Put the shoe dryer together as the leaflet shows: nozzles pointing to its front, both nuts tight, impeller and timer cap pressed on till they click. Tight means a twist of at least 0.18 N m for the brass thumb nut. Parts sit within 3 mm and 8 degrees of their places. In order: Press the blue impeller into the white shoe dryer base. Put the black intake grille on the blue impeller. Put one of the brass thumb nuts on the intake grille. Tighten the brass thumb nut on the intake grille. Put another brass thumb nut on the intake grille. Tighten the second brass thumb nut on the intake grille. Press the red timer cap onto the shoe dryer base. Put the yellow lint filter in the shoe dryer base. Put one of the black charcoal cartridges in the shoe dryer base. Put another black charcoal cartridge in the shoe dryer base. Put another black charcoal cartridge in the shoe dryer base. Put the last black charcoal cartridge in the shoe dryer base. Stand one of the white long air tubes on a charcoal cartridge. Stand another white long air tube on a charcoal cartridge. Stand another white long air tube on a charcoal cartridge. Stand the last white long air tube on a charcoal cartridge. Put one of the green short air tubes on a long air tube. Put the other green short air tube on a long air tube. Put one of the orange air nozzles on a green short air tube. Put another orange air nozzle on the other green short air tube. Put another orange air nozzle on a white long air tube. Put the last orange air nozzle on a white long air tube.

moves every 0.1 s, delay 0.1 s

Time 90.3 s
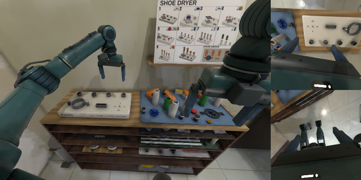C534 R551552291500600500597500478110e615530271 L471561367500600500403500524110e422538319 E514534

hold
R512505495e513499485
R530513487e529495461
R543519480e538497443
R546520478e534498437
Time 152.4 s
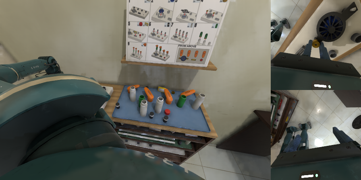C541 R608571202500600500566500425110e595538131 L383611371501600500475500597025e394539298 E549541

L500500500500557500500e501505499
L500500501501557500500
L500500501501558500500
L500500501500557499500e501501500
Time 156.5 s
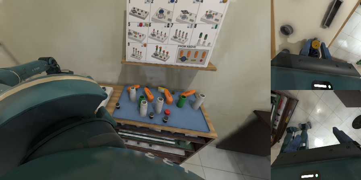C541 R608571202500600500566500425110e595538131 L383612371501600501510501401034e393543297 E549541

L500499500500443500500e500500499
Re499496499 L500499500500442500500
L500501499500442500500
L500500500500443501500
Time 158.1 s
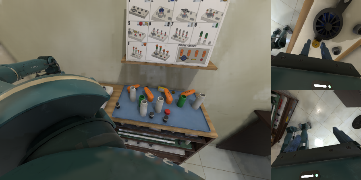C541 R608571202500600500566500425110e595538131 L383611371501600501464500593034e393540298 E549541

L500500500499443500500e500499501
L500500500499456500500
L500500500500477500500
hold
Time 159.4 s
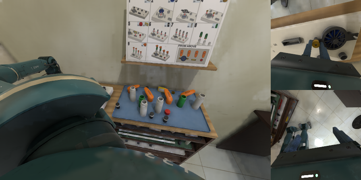C541 R608571202500600500566500425110e595538131 L383611371501600501417500556025e394539298 E549541

L500500500500551500500e499503500
L500500500500555500500
L500500500500557500500e501505499
L500500500500558500500
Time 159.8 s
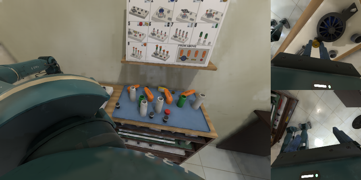C541 R608571202500600500566500425110e595538131 L383611371501600500484500599025e393540298 E549541

L500500500500557499500
L500500501500557499500e501502500
L500500501500558500500
L500500501501557500500e499502499
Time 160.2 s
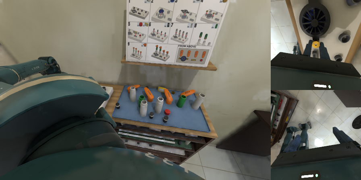C541 R608572202500600500566500425110e595538131 L383612371501600500554499584025e393541298 E549541

Re501504501 L500500501501557500500
L501500501501558500500e499503499
Re499497499 L501501501500557499500
L501501501500557499500e500504501
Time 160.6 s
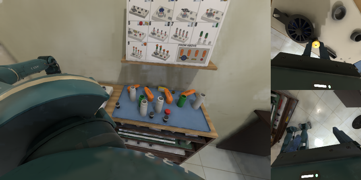C541 R608570202500600500566500425110e595538132 L383610371501600500600499508025e393540298 E549541

Re499497499 L501501501501558499500
L501500501501557499500e500504497
Re499497499 L501500501500556499500
L501500501500556500500
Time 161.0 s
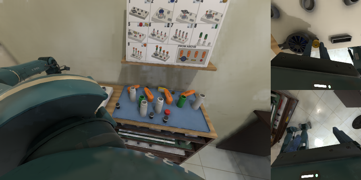C541 R608572202500600500566500425110e595538131 L383612371501600500573500431025e394543298 E549541

L502500501500557500500
L502501501500557499500e500501501
Re500500500 L502501501500557499500
L502500501500558499500e500504500
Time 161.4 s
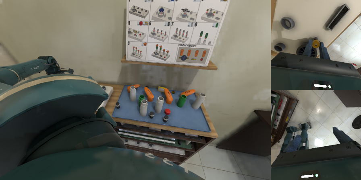C541 R608570202500600500566500425110e595537132 L383610371501600500510500401025e393541298 E549541

L501500500500558499500
L501500500500557499500
L501501501501557499500e500502501
L501501501501557499500
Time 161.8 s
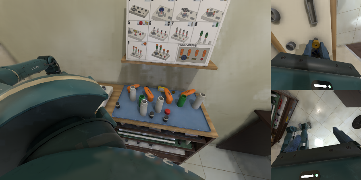C541 R608570202500600500566500425110e595538131 L383610371501600500426501433024e393542298 E549541

L501501501501545500500
L501500501500523500500
hold
hold
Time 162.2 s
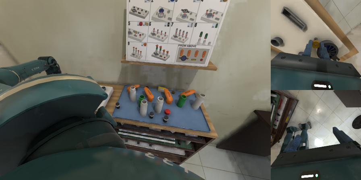C541 R608571202500600500566500425110e595538131 L383611371501600500405501468024e393543297 E549541

L501500501500500500515
L501500501500500500510
hold
hold
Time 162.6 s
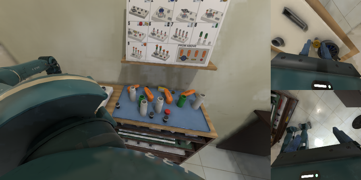C541 R608571202500600500566500425110e595538131 L383611371501600500405501468034e393542298 E549541

L499501499500496500500
L500501500500477500500e500503499
L500500500500456500500
L500499500500445500500
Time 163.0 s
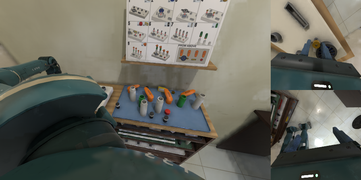C541 R608571202500600500566500425110e595538131 L383611371501600500420501441034e393543298 E549541

L500500500500442500500e500499499
L500500500500442500500
L500500500500443500500e500501499
L500500500499443500500
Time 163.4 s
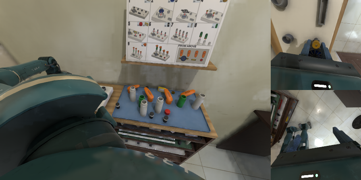C541 R608571202500600500566500425110e595538131 L383612371501600501490501401034e393543297 E549541

L500500500499443500500e500501501
Re501503501 L500500500500443501500
L500499500500444501500e500499498
L500500500500443500500
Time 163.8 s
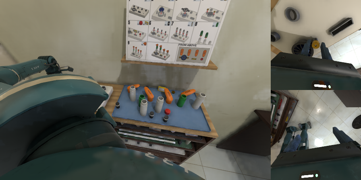C541 R608571202500600500566500425110e595538131 L383611371501600501566500424034e393542298 E549541

L500502500500442500500e500500499
L500500500500444500500
L500499500500443500500e500500499
Re500501500 L500499500500443500500
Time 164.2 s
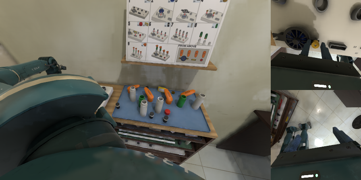C541 R608571202500600500566500425110e595538131 L383612371501600501600499498034e393542298 E549541

L500501500500443500500
L500500500499443500500
L500499500499444500500
L500500500500443500500e500498501
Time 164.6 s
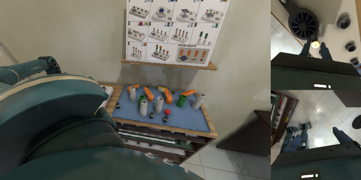C541 R608571202500600500566500425110e595538131 L383611371501600500570499571034e393541298 E549541

L499500500500442501500
L500500500499442500500e500499501
L501500500499443500500
L500500500500444500500e499499500
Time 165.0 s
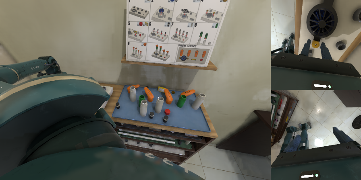C541 R608570202500600500566500425110e595538131 L383611371501600500494500600034e394539298 E549541

L500500500500443501500
L500500500500443500500e499500500
L500500500500447500500
L499500500500466500500
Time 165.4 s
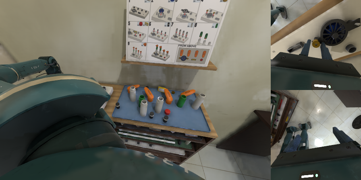C541 R608571202500600500566500425110e595538131 L383611371501600501424500565034e393539298 E549541

hold
L500500500500498500500
L500500500500500500480
hold
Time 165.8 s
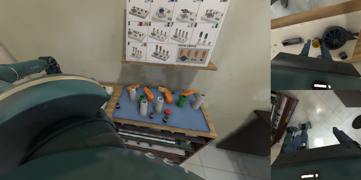C541 R608571202500600500566500425110e595538131 L383611371501600501417500556034e394539298 E549541

hold
hold
L500500500500504500500
L500500500500523500500e499504500
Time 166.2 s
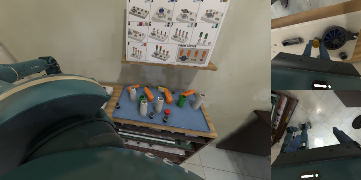C541 R608571202500600500566500425110e595538131 L383611371501600501418500557025e394539298 E549541

L500500500500544500500
L500500500500554500500
L500500500500556500500e499502500
L500500500500557500500
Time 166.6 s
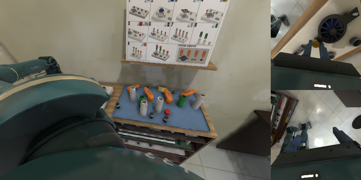C541 R608571202500600500566500425110e595538131 L383611371501600501465500594025e393539298 E549541

L500500500500557500500e500504499
L500500500500558500500
L500500501500557499500
Re500499500 L500500501500557499500e500503500
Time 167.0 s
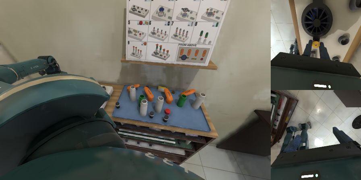C541 R608570202500600500566500425110e595538132 L383610371501600500555499584025e393539298 E549541

L500500501500557500500
L500500501501558500500
L500500501501557500500e500503499
L501501501501557499500
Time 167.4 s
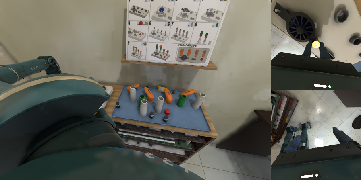C541 R608570202500600500566500425110e595538131 L383611371501600500599499517025e393541298 E549541

L501501501501558499500
L501500501500558499500e500503501
Re500500500 L501500501500557500500
L501500501500557499500e500504501
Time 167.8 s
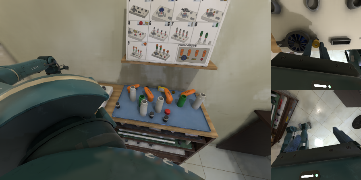C541 R608570202500600500566500425110e595538131 L383610371500600500579500438025e393541298 E549541

Re499496499 L502501501501557499500
L502500501501558499500e500503498
L502501501500557499500
L501501500500557500500e500503500
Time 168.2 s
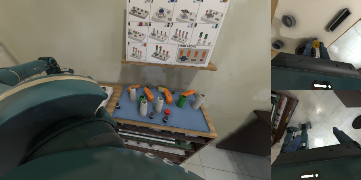C541 R608571202500600500566500425110e595538131 L383612371501600501508501400024e393543298 E549541

L501501500500557500500
L500501501500558500500e500504501
L500500501500554500500
L500500501500535499500
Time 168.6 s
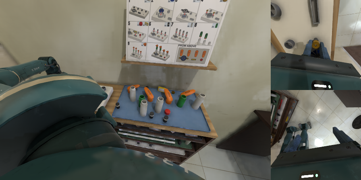C541 R608570202500600500566500425110e595538131 L383611371501600501434501425025e393543297 E549541

hold
L501500501500503500500
hold
hold
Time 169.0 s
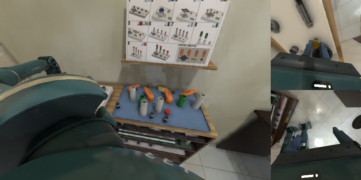C541 R608570202500600500566500425110e595538131 L383611371501600501425501434025e393543297 E549541

L501500501500512500500
L501500501500523500500
L501500501500518500500
hold
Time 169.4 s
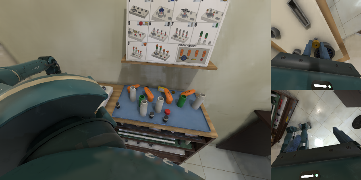C541 R608570202500600500566500425110e595538131 L383611371501600500414501450025e393542298 E549541

hold
L501500501500509499500e500505500
Re499498499 L501500501500517499500
L501500501501513500500
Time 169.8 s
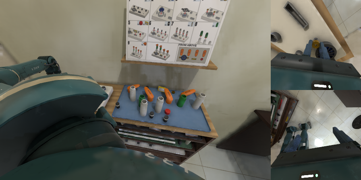C541 R608570202500600500566500425110e595538132 L383610371501600500408501461025e393542298 E549541

L501500501501506500500
hold
hold
L501500501500501500515
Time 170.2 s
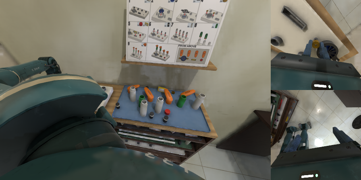C541 R608571202500600500566500425110e595538131 L383611371501600501406501466024e393543297 E549541

L501500501500500500510
hold
hold
L500500499500497500500
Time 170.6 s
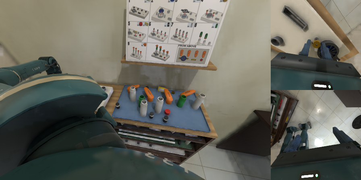C541 R608571202500600500566500425110e595538131 L383611372501600501406501466034e393543298 E549541

L500500499500478500500e500503498
Re500500500 L500500500500458500500
L499501500500448500500
L500500500500445500500
